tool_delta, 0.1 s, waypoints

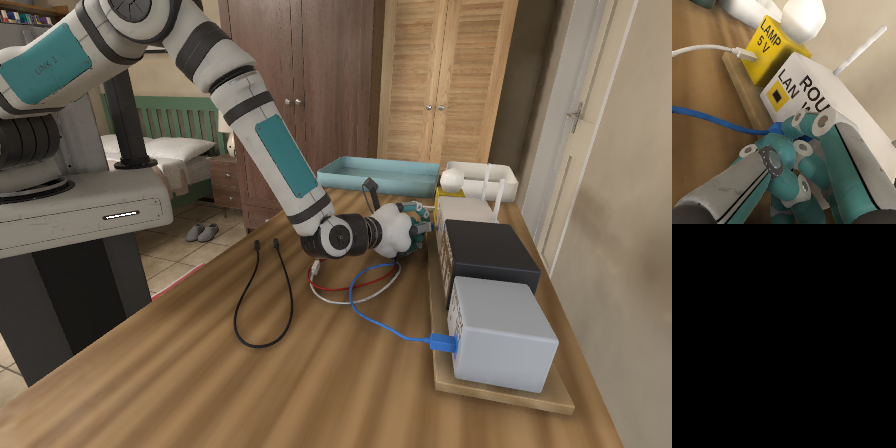R 188 280 632, 81 17 56, 51 28 -81, 24, tips 0 32 89, 11 -4 143, -3 -11 124, 8 -14 107, -13 -1 144. Base. Camera 1162, 0 40 92, 100 -1 0

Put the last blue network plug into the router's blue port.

R496502502500500500507t500496511i484505489m490493484r504497487l519500489 B500501500
